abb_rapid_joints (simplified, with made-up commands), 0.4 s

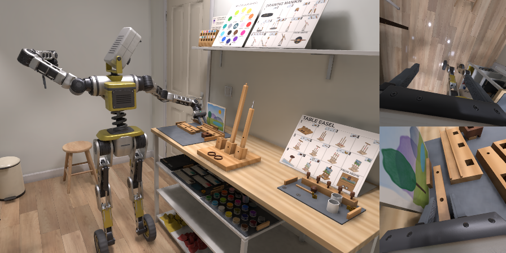R joints 57 41 117 58 59 67 91, 4 -700 22, -74 0 -67, 1 100 0, 34. L joints -21 126 35 106 124 -89 33, 382 315 329, 0 0 -100, 0 -100 0, 110. Torso joints 474. Base. Camera -1636 493 612, 80 -52 -29, -53 -85 3
T_ROB_R: MoveAbsJ [57.0,41.1,116.5,57.9,58.7,67.1,90.6], v10, fine, tool0;
T_ROB_R: g_MoveTo 34.2;
T_ROB_L: MoveAbsJ [-21.0,125.7,34.6,106.1,124.1,-88.9,33.0], v10, fine, tool0;
T_ROB_L: g_MoveTo 110.0;
Set_torso [473.9];
Set_base [0.0,0.0,0.0];

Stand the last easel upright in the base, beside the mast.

T_ROB_R: MoveAbsJ [56.9,41.1,116.6,57.7,58.7,67.2,90.7], v10, fine, tool0;
T_ROB_R: g_MoveTo 0.2;
